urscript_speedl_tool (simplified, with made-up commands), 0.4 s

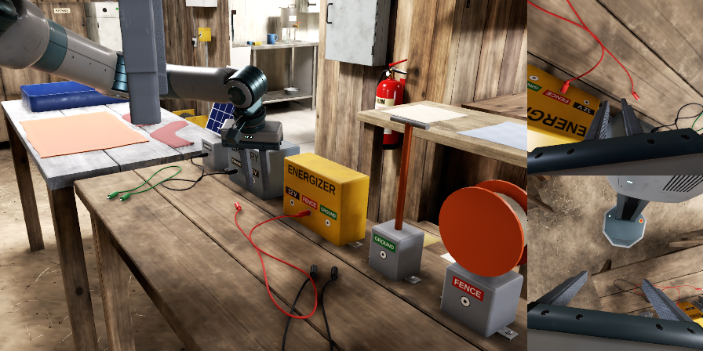R -111 88 467, 0 100 0, -14 0 99, 128. L -14 411 1054, 8 94 33, -97 0 24, 28. Base. Camera 505, 0 35 94, 100 0 0

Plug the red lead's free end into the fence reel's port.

right: speedl(in_tool([0.000, 0.000, 0.000, 0.00, 0.00, 0.00]), a=5)
right: rq_move(0)
left: speedl(in_tool([-0.065, 0.104, 0.070, -0.30, -0.02, -0.85]), a=5)
left: rq_move(199)
set_base([0.000, 0.000, 0.000])
